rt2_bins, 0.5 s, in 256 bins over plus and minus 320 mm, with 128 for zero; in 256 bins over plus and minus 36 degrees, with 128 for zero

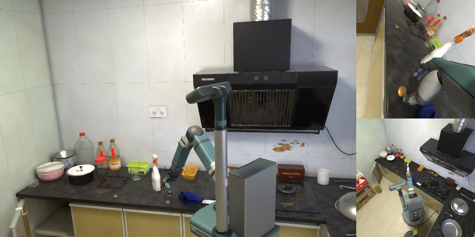R 647 -65 76, -1 0 -100, 99 -13 -1, 57, tips 15 11 124, 21 83 125, 4 83 125. Base. Camera -853 1059 1041, 74 -62 -23, -65 -76 -5

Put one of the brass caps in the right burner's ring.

0 128 128 107 129 126 127 103 128 128 128 128 128 128 128 128 128 128 128 128
